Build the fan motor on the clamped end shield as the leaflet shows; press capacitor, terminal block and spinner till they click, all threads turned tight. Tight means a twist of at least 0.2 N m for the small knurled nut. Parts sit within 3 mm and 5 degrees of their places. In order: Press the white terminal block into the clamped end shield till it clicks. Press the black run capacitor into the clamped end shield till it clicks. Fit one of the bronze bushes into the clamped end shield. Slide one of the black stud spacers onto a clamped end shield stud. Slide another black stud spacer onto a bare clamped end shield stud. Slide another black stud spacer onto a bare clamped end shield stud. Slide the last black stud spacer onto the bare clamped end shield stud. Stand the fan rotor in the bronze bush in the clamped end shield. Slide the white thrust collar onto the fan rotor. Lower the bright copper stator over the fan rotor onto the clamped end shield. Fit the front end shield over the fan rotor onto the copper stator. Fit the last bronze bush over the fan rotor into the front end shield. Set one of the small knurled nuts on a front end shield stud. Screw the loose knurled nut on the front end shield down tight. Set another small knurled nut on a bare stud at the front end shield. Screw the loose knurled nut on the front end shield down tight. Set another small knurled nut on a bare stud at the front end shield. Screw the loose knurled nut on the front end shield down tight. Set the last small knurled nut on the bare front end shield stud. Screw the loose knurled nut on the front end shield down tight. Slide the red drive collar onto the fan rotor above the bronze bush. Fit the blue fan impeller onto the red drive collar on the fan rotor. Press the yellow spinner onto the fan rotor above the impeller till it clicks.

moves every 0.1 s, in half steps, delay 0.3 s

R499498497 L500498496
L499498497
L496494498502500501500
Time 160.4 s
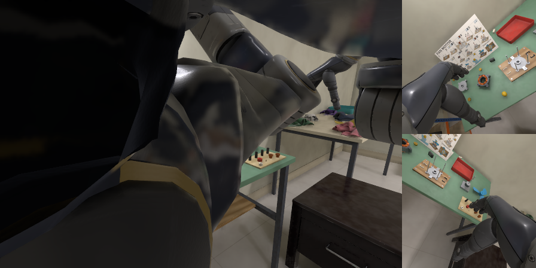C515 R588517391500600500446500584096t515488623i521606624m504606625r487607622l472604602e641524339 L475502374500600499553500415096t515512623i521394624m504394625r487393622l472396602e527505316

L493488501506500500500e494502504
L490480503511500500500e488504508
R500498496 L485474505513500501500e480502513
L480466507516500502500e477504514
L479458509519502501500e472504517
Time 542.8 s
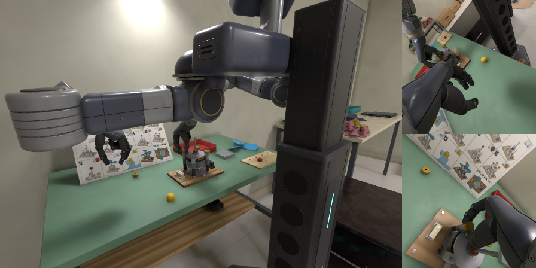C515 R479569437510599493441511580012t509533623i524555622m512565625r490542556l478541551e532493482 L428559388500600500404500471026t515474624i524432625m506432625r490460566l478461559e440511320

R520498510502528496500t510540479i497489495m495478490
Rt496526484i498489495m496477489
Rt494519489i497483494m499484493
Rt494519489i497482493
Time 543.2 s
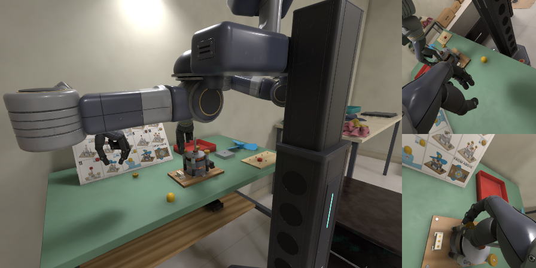C515 R478569438505599490480511597000t525547619i523553622m509564625r490543556l478542551e526496477 L427559388500600500404500471026t515474624i524432625m506432625r490460566l478461559e440511320

R515500491500494496500t494515493i498484494m500488494r500500501
R508500490499484497500t491498501i500494498m500497498r500499504l500499501
R506502490499482497500t490479507i501505501m501508502r500498509l501499504
R506502490499488497500t489471508i500508501m501512502r500499506l501498505
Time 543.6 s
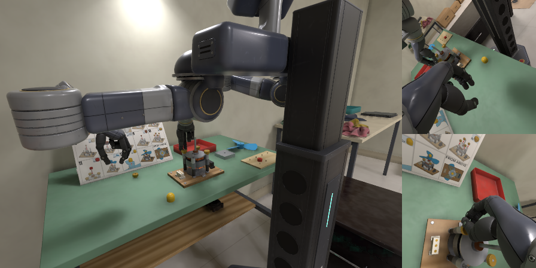C515 R479568439506599490485510598000t528554616i522558624m505555623r490543556l478542551e527496477 L428559388500600500404500471026t515474624i524432625m506432625r490460566l478461559e441511320

R507498488498468499500t487468509m501513503e509490506
R509492489498426499500t485464508m500507501r500500502e534478529
R513492488501396498500t483463506m500502500l500500502e552480547
R517496490501386498500t481463505e562492553
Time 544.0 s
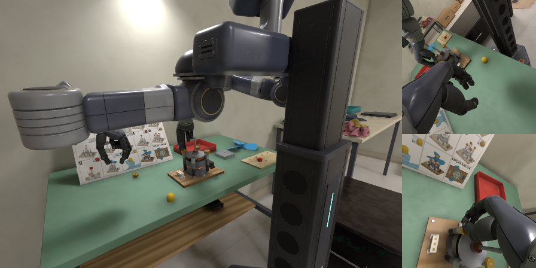C515 R479568439507599491475511596000t527552617i523563625m506562624r490541563l479540555e527496478 L428558388500600500404500471026t515474624i524432625m506432625r490460566l478461559e441511320

R510500497500386500500t489485500m500499500r500499501l500500502e572498557
R503500499500392500500t501507500r500499501e568504549
R502500501500398500500t502512500l500500501e565502542
R503498499499408502500t504512500l500500501e554502531
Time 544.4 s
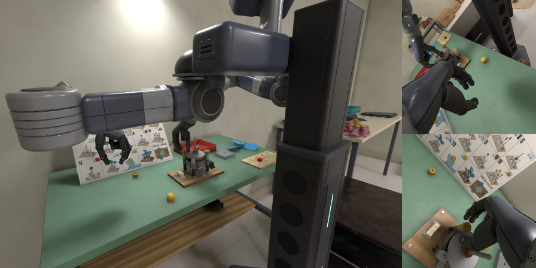C515 R480567437512599498421511560038t511514625i523567625m506569625r490541565l478540557e537492486 L428558388500600501404500471026t515474624i524432625m506432625r490460566l478461559e441511320

R503498497499416502500t503507500
R505500498499418502500t502502499
R504506500497420501500
R503510499500422500500
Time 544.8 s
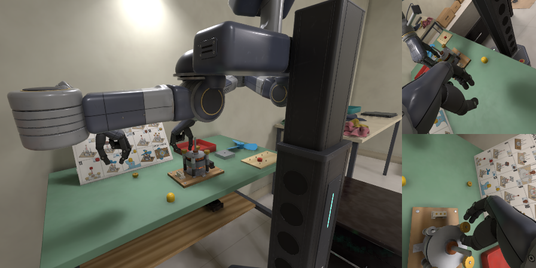C515 R480567438511599507401512488029t513523625i523567625m506568625r490540566l478540559e550492495 L428559388500600500404500471026t515474624i524432625m506432625r490460566l478461559e440511320

R503508499500442500500
R503502499499474502500
hold
hold
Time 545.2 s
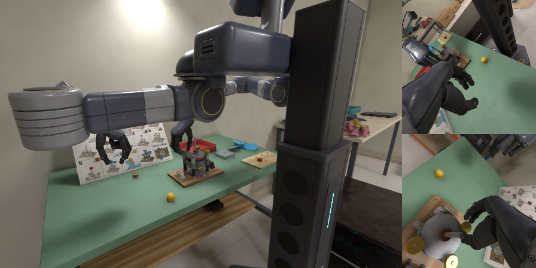C515 R480568437505599511426512434027t515526624i523567625m506568625r490540566l478540559e555502499 L428558388500600500404500471026t515474624i524432625m506432625r490460566l478461559e440511320

Rt500499500i500499500m500499500
R502500501500502500500t500504500i500495500m500495500
R502500501500504500500i500495500
R502498501500506500500i500494500m500495500
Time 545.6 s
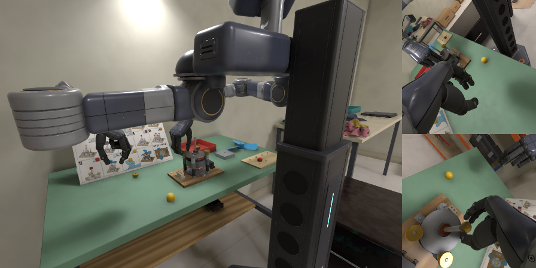C515 R480569437503599512433511426027t515525624i523567625m506568625r490540566l478540559e555505499 L428558388500600500404500471026t515474624i524432625m506432625r490460566l478461559e440511320

R503498499500506500500t500498500i500494500m500495500
R503498499500506500500i500499500m500495500
R503500499502510501500t500508498i499495498m500497498
R502500501500530500500t502526492i498487495m499489494r500501498l501500498
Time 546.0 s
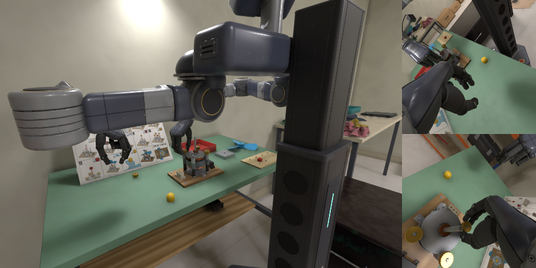C515 R480569438504599511431511428020t515527624i524562626m506562625r490540566l478540559e555505499 L428558388500600500404500471026t515474624i524432625m506432625r490460566l478461559e440511320

R501498503500550500500t505539483i497480491m499483490r500500497
R501498503500560500500t504531488i497485494m499487494r500500497l501500497
R500498500502562501500i496485494m499487494r500500497
R499498502502562501500t509533486i495484493m499485493r500500497l501500498e478468485
